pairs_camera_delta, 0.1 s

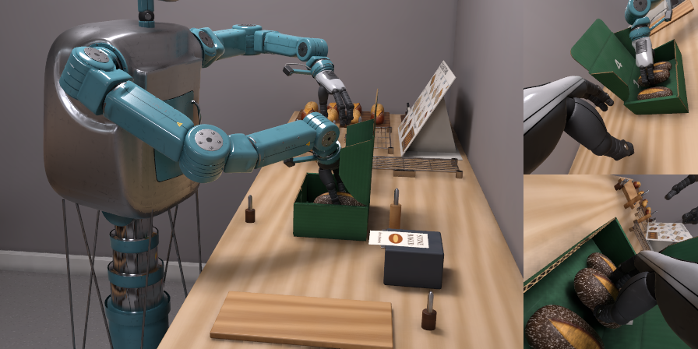R 183 61 1712, 27 94 23, 17 -28 95, 34, tips 16 22 124, 21 70 125, 4 71 126. L 196 -144 1898, 9 99 13, -49 -7 87, 70, tips 15 -4 124, 21 -89 125, 4 -89 125. Base. Camera 593, 0 -96 -28

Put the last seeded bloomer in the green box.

R: position x=+0 y=+17 z=+5 rotation rx=+0.0 ry=+0.1 rz=-0.2 grip=-15 thumb thumb_x=+0 thumb_y=+3 thumb_z=+0 index index_x=+0 index_y=-1 index_z=+0 middle middle_x=+0 middle_y=-1 middle_z=+0 | L: position x=+0 y=+0 z=+0 grip=+1 thumb thumb_x=+0 thumb_y=+0 thumb_z=+0 index index_x=+0 index_y=+0 index_z=+0 middle middle_x=+0 middle_y=+0 middle_z=+0
